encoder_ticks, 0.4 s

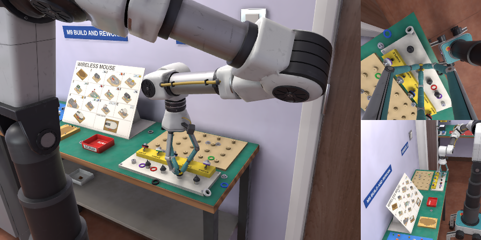R joints 55 53 -100 134 47 -79 -38, 338 -155 42, 0 0 -100, -58 82 0, 11, tips 0 -10 199, 10 6 199, -11 7 199. Torso joints 486. Camera -268 -622 545, 73 55 -40, 58 -81 -5
2674,2653,908,3570,2585,1150,1614,11,0,-10,199,10,6,199,-11,7,199,486

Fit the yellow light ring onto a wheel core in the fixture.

2670,2651,906,3564,2580,1155,1613,0,0,-11,198,8,5,197,-9,5,197,486
